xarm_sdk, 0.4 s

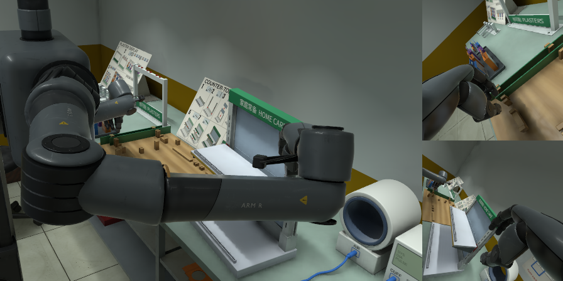R 416 -432 410, 28 41 -87, 48 72 50, 50, tips 17 13 124, 27 80 125, 6 80 125, -16 80 121. L 393 579 104, 0 2 -100, 1 -100 -2, 16, tips 17 -30 123, 25 -63 124, 6 -63 124, -14 -63 121. Base. Camera -79 -957 764, 47 78 -41, 87 -50 5
right.set_servo_cartesian([416.0, -432.0, 410.3, 150.1, 0.2, 146.6])
right.set_gripper_position(445)
right.move_thumb(16.6, 13.1, 123.8)
right.move_index(26.5, 79.7, 124.7)
right.move_middle(5.6, 80.0, 124.8)
right.move_ring(-15.5, 79.8, 121.4)
left.set_servo_cartesian([393.2, 578.5, 104.2, -178.7, -0.2, 0.8])
left.set_gripper_position(142)
left.move_thumb(16.9, -30.3, 123.4)
left.move_index(24.9, -62.6, 124.3)
left.move_middle(5.6, -63.2, 124.4)
left.move_ring(-14.0, -63.4, 120.9)
base.move(0.0, 0.0, 0.0)

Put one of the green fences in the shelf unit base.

right.set_servo_cartesian([416.1, -432.4, 410.0, 150.2, 0.2, 146.6])
right.move_thumb(16.6, 13.2, 123.8)
right.move_index(26.6, 79.8, 124.2)
right.move_middle(5.6, 79.8, 124.8)
right.move_ring(-15.1, 80.0, 121.4)
left.set_servo_cartesian([360.9, 640.1, 88.8, -179.3, -0.2, 5.0])
left.set_gripper_position(146)
left.move_thumb(16.8, -30.0, 123.3)
left.move_index(24.8, -62.8, 124.2)
left.move_middle(5.6, -63.3, 124.3)
left.move_ring(-14.6, -64.1, 120.9)
